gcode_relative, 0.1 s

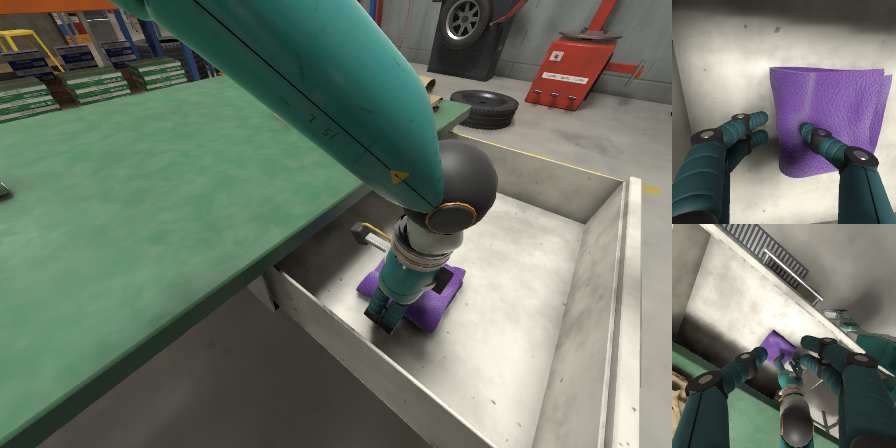R 370 -300 970, 10 6 -99, -100 1 -10, 36, tips 0 -27 145, 12 26 147, -12 26 147. L 395 -91 689, 14 -2 -99, 74 -66 12, 34, tips 0 26 145, 12 -25 147, -12 -25 147. Base. Head 0 43. Camera 191 0 1039, 73 0 -68, 0 -100 0

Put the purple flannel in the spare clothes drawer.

T1 G91 G1 X0.0 Y0.0 Z0.0 A0.0 B0.0 C0.0 S36.3
T2 G91 G1 X-0.2 Y0.7 Z0.1 A0.6 B1.0 C0.0 S37.5
